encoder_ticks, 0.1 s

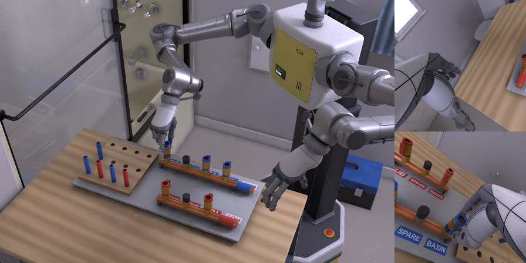R joints 63 48 -67 121 44 -68 59, 613 -48 124, 1 4 -100, 86 52 3, 17, tips 15 27 134, 16 73 135, 7 49 67, -11 46 60. L joints 21 108 -12 105 -83 59 -160, 524 457 304, 0 0 -100, -100 0 0, 104, tips 9 10 133, 25 -112 135, 6 -113 135, -11 -113 131. Torso joints 701. Base. Camera 1162 1071 1230, -39 -66 -64, -86 52 0
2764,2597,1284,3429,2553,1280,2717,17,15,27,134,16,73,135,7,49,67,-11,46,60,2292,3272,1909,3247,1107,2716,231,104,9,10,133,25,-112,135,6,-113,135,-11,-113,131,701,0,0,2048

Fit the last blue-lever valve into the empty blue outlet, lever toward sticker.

2749,2590,1277,3420,2534,1289,2715,3,19,67,117,24,33,116,7,49,68,-11,46,60,2295,3268,1909,3246,1104,2720,232,104,9,10,133,25,-112,135,6,-113,135,-11,-113,131,701,0,0,2048
